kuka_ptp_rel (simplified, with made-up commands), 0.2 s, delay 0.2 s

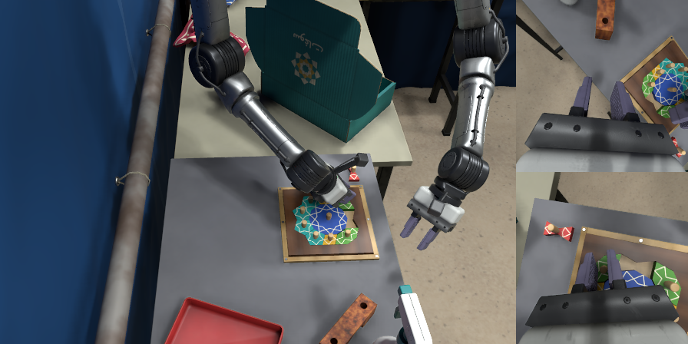R joints 9 1 -46 64 51 -60 93, 297 88 49, -24 61 -76, 93 36 0, 18. L joints 8 26 -28 81 52 -44 139, 484 201 123, 42 -48 -77, -75 -66 0, 32. Torso joints 746. Base. Camera 1063 -152 997, -66 2 -75, 3 100 0

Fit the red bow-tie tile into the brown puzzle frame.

R: PTP_REL {A1 -4.41, A2 0.90, A3 0.58, A4 5.81, A5 -3.63, A6 1.74, A7 5.55}
R: GRIP(32.4)
L: PTP_REL {A1 -0.06, A2 0.01, A3 0.00, A4 0.04, A5 -0.02, A6 0.01, A7 0.02}
